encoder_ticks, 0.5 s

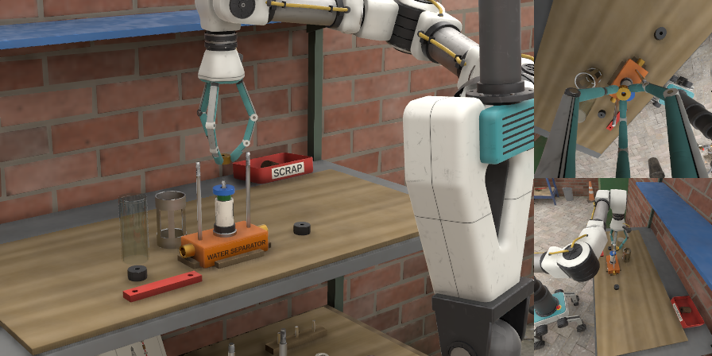R joints 110 35 -89 99 103 -97 -107, 610 -125 198, 0 0 -100, -99 15 0, 21, tips 0 -16 198, 16 9 199, -15 9 199. Torso joints 287. Base. Camera -491 1066 637, 61 -74 -29, -77 -64 -1
3296,2450,1033,3180,3220,944,836,21,0,-16,198,16,9,199,-15,9,199,287,0,0,2048

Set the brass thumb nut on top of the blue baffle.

3275,2449,1042,3231,3214,957,780,7,0,-2,194,-5,-2,191,6,-2,191,287,0,0,2048
